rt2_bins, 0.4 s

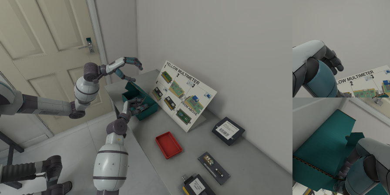R 837 -29 912, 100 4 -7, -4 100 1, 0, tips 22 38 153, 30 56 152, 6 55 151. L 831 47 1094, 76 -38 -53, -59 -4 -81, 60, tips 21 -18 153, 29 -98 155, 6 -98 154. Base. Camera 567 -559 1516, 35 64 -68, 88 -47 1

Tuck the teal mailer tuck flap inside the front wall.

0 128 128 128 128 128 128 255 128 128 128 128 128 128 128 128 128 115 129 104 126 146 128 127 128 128 128 128 128 128 128 128 128 128 128 128
